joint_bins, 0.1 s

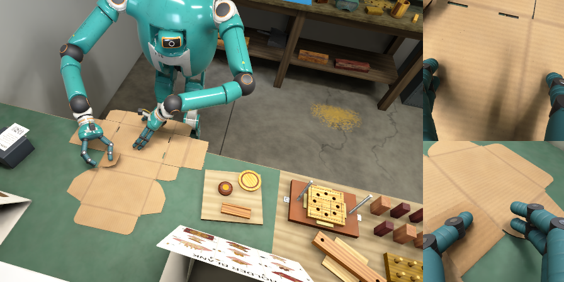R joints 57 45 -42 80 63 -26 69, 688 -123 38, 69 55 -47, 70 -68 23, 46, tips 0 -35 147, 12 28 147, -12 29 147. L joints 74 42 -61 92 84 -53 66, 510 -26 24, 8 -61 -78, -99 -15 2, 126, tips 0 75 145, 12 -74 147, -12 -76 146. Torso joints 445. Base. Camera 1192 344 962, -60 -6 -80, -18 98 7

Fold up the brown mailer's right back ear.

124 133 133 133 125 126 135 99 128 128 128 128 128 128 128 128 128 128 128 128 128 128 128 128 239 128 128 128 128 128 128 128 129 128 128 128 128 128
